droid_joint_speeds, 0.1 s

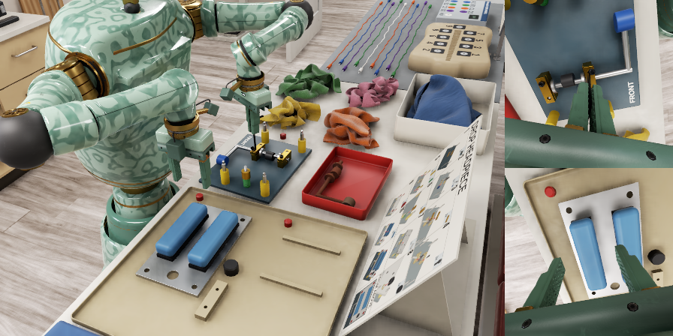R joints 123 59 -106 137 -112 100 -45, 372 -223 141, 0 1 -100, 100 0 0, 64. L joints 103 26 -90 124 -125 110 122, 379 66 111, 0 1 -100, -86 50 1, 4. Torso joints 240. Base. Camera 881 -894 737, -39 72 -57, 90 44 -6

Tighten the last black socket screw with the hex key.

[0.00, 0.00, 0.00, 0.00, 0.00, 0.00, 0.00, 0.42, 0.24, 0.01, -0.24, 0.03, 0.27, -0.34, -2.02, 1.00, 0.000, 0.000, 0.000, 0.00]
